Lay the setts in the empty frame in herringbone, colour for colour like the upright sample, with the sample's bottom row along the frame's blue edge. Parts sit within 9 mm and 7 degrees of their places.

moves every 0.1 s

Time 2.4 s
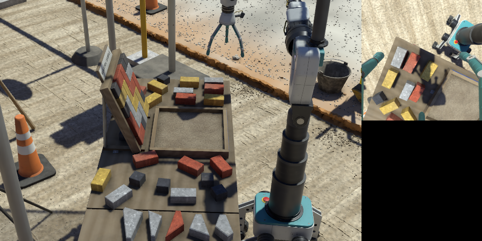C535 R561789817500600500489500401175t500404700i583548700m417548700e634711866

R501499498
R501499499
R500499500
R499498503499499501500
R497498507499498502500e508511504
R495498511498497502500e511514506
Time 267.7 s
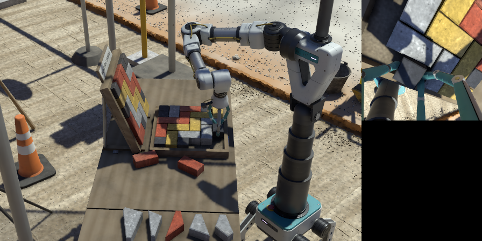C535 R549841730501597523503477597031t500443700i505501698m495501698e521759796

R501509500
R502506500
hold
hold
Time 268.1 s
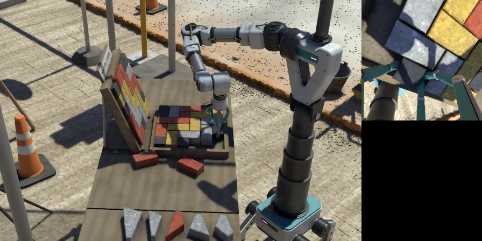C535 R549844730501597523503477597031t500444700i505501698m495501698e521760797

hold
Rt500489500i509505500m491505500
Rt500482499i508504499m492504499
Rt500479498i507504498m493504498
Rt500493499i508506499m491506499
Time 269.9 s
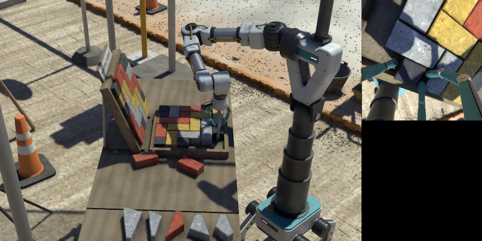C535 R549843731501597523503477597051t500435699i514508699m486508700e521760797

R502491516
R502494517m500500499
R501494512500501500500
R498485504500504501500t500502500e503490510
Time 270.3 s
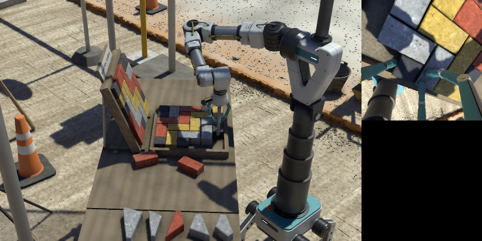C535 R549841735501597522503477597052t500434699i514508699m487508699e523758802

R492476495500509502500t500503500
R481476485499519505500t500504501
R471483476498530507500t500501500
R462493470497538508500t500499500
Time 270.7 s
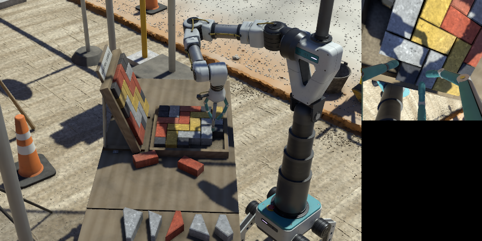C535 R544834732500598521521479596050t500438700i514508699m487508699e522755801

R458499467497542509500
R457502466496544509500t500498500
R457503467496544509500
R457502467496544508500e495502484
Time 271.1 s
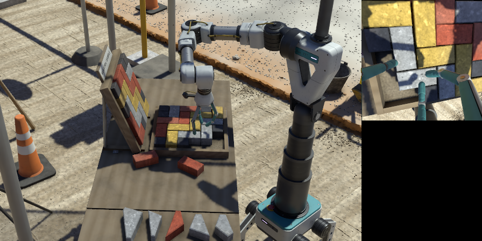C535 R530835721501598518565486575051t500435700i514508699m487508699e520756796

R457502467496544508500e494499480
R457502466496544507500e494500478
R458502466496544507500
R457501466496544507500
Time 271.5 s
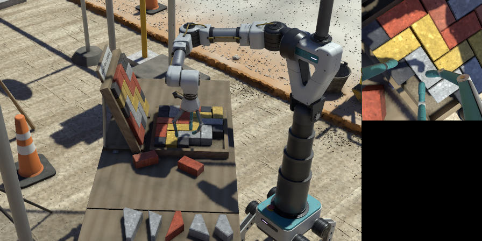C535 R515836710501599513593494535051t500435700i514508699m487508699e518756788

R457501467496545506500
R457500467496545506500
R457499467496545505500
R457499466496544505500
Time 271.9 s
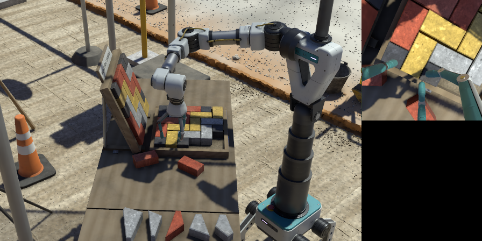C535 R503836700501600510600500491051t500435700i514508699m487508699e517758779

R458499466496544504500
R458499466496544504500
R458499467496545503500
R458499467496544503500
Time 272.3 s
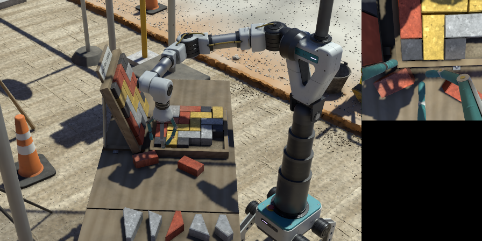C535 R486836687501600505580502439051t500435700i514508699m487508699e516759768

R459499468496543502500
R464498471497538502500
R471498477497531502500
R482498486498520501500
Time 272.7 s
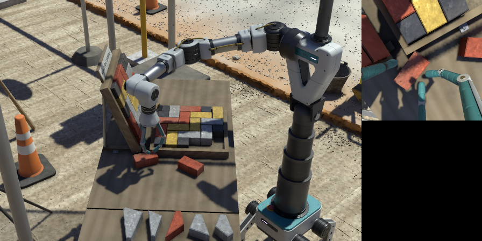C535 R474837677501600501545501411051t500435700i514508699m487508699e517760755

R491498493
hold
R501499500500501501500
hold
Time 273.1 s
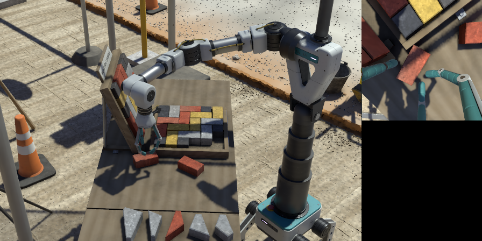C535 R471837675501600500537500407051t500435700i514508699m487508699e517759752

hold
hold
R501508499
R500517499500499501500
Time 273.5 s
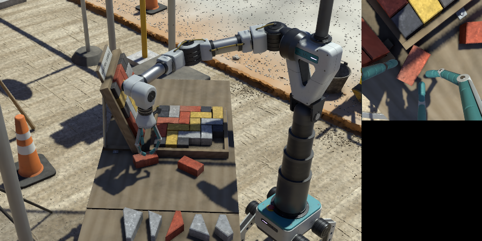C535 R471838675500600500537500407051t500435700i514508699m487508699e517760752

R500525499
R501526499
R502522499
R502517499500500500500
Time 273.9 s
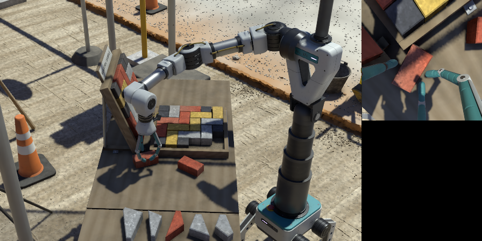C535 R471845675499600500538500407051t500435700i514508699m487508699e518763751

R502510500
hold
hold
hold
hold
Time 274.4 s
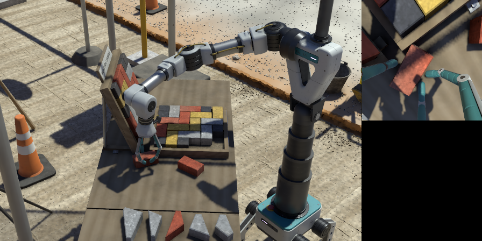C535 R471848675500600500538500407051t500435700i514508699m487508699e518765751

hold
Rt500521500i487492497m513492497
hold
Rt500520499
Rt500521498i490493496m509493496
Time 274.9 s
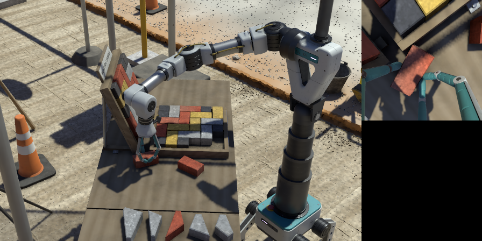C535 R471848675500600500538500407032t500446700i505505698m495505698e518765751

Ri486489493m513489494
R502499499i486486492m513486492
Ri487484492m513484492
Ri488483492m512483492
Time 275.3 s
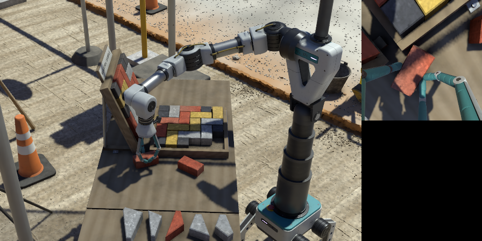C535 R471848675500600500538500407031t500447700i504505698m495505698e518765750

Ri489482492m511482492
hold
hold
hold
R501487501
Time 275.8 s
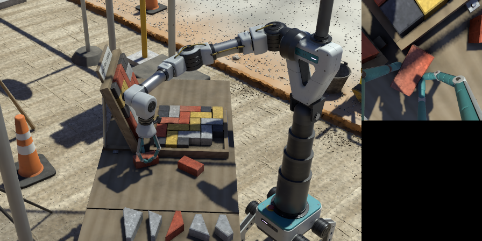C535 R471849675500600500538500407031t500446700i505503698m495503698e518765750

R502474501
R504455502500496500500
R509443503500491500500
R518446507502479500500
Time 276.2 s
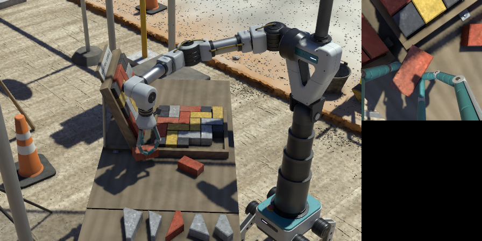C535 R472836675500600500543500410031t500445700i505502698m495502697e517760753

R526459512503468500500
R533475515504460499500
R535487517504457499500
R536492517504456498500
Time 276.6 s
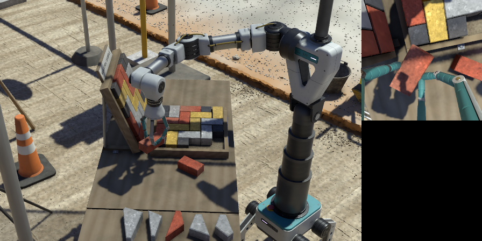C535 R481828680499600503577502436031t500445700i505502698m495502697e516756760

R536494517504455498500
R536495517504455497500e499494517
R536495517504455497500e500496518
R535494517504456496500e500496516
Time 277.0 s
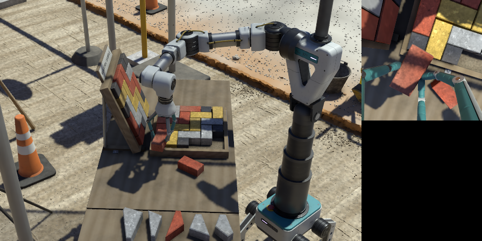C535 R491827685500600507597502475031t500445700i505502698m495502697e515755767

R536495517504456496500e500497514
R536495517504456495500
R536494516504456495500
R535494517504456495500
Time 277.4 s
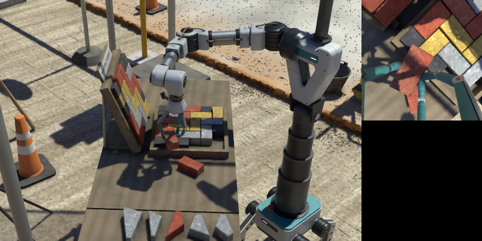C535 R504827692500599511595496530031t500445700i505502698m495502697e515754772

R535494517504456495500
R535494517503456494500
R535495517503456493500
R536496517503456493500
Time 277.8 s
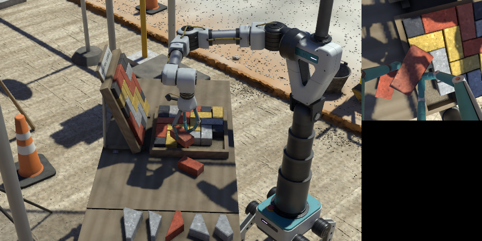C535 R514826698500599515568489572031t500445700i505502698m495502697e516753775

R536497517504456493500
R535497516503457492500
R534497516503458492500
R530498514503463493500
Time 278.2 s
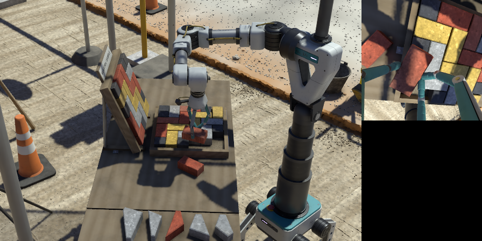C535 R525825704501598519526481595031t500445700i505502698m495502697e516753778

R525499512502469494500
R517499507502481496500
R509498504501490497500
hold
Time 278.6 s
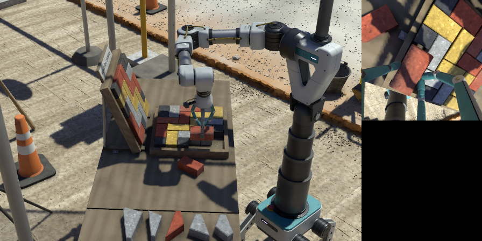C535 R530826706501598521503479598031t500445700i505502698m495502697e516754778

hold
hold
hold
R502510499499500501500e501502502
R503522499499500502500e501506502
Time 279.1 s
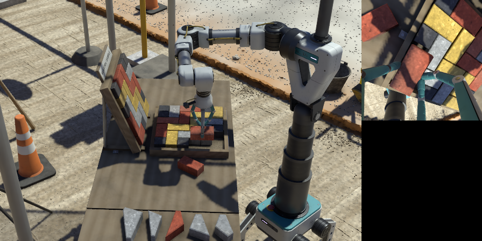C535 R530826706501598521503479598031t500444700i505502698m495502697e516754778

R502528499e501508503
R501525499
R499520500
R498518501
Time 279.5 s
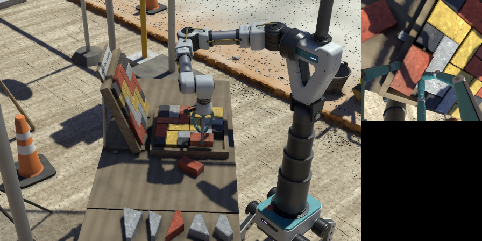C535 R530835706499598521503479598031t500444700i505502698m495502697e516757778

R498516502
R498513501
R499509501
R501505500
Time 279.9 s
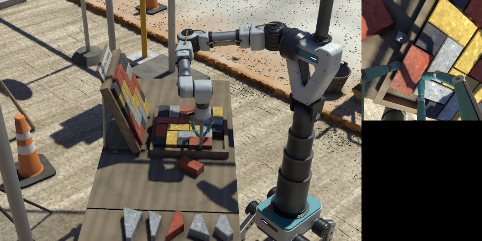C535 R529841707500598521503479598031t500444700i505502698m495502697e517759778

hold
R502499500
hold
hold
Rt500485499i509505499m492505499
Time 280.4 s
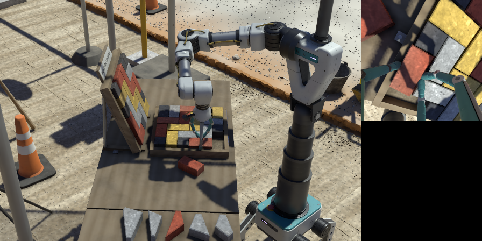C535 R529842707499598521503479598031t500444700i505502698m495502697e517759779

Rt500480498i507504498m493504498
Rt500479498i507504498m493504498
Rt500496500i509505500m491505500
R501500500t500508502i504503503m496503503
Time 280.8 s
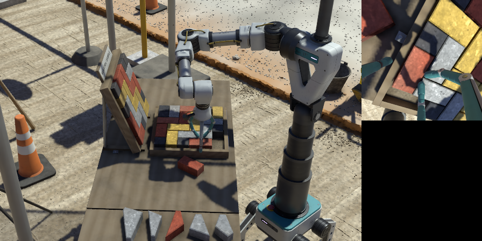C535 R529842707499598521503479598058t500424698i514507695m487507695e517759779

Rt500510501i500501503m500501503
R501500500t500506501i497499503m503499503
Rt500503500i496498502m504498503
Ri497499501m507497502
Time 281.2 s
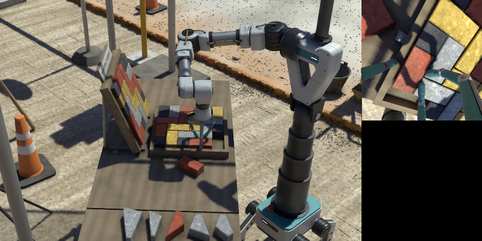C535 R529841707500598521503479598053t500435700i514508700m485509699e517759779

Ri496499501m508496502
Ri499500500m508495500
Ri501500499m505497499
Rm500499497
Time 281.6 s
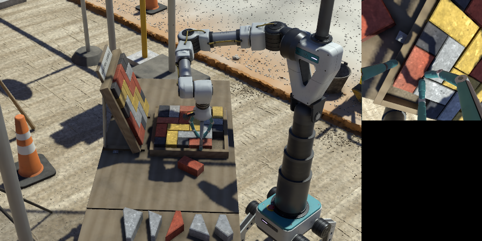C535 R529841707500598521503479598046t500435700i511507700m491506700e517759779

Rm494502498
R501494499500501501500m492503498
R501481497500502501500i503501501m492504500
R498474485497509502500i504501501m498502501
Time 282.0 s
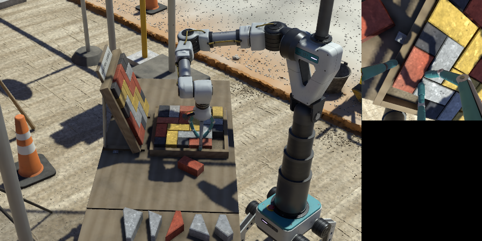C535 R529840706499598521504479598052t500435700i513507699m484508698e517758779

R493478465493519503500i501501501m502500502
R488489447489529504500
R486498436487535504500i499500500m503499501
R486503438487535503500
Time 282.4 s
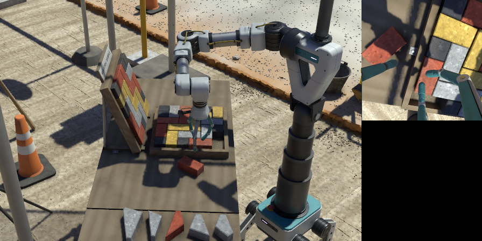C535 R525835692500599511530489595052t500435700i514508700m486508700e516758772

R488503446488530502500m501499500
R492503462491522501500
R496501478495513501500
hold
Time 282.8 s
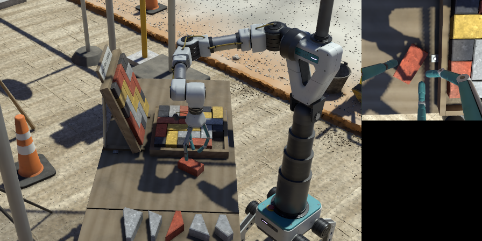C535 R522837677501600501556499583051t500435700i514508700m487508700e516761765

hold
hold
hold
R501508500
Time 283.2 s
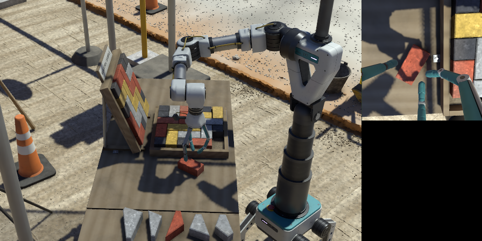C535 R522837676500600500557500582051t500435700i514508700m487508700e516761764

R501518499
R501526499
R501527499
R502523500e501506502
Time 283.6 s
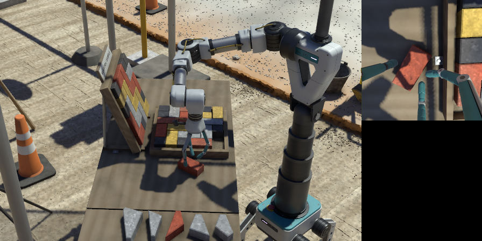C535 R521845676500600500557500582051t500435700i514508700m487508700e517764764

R502517500499500501500e501505502
R502510500
hold
hold
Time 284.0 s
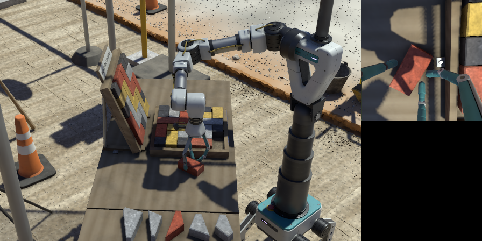C535 R522848676500600500557501582051t500435700i514508700m487508700e517765764

hold
R501499500
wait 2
Rt500513500i489494498m511494498
Rt500521500i487492496m513493496
Rt500519500
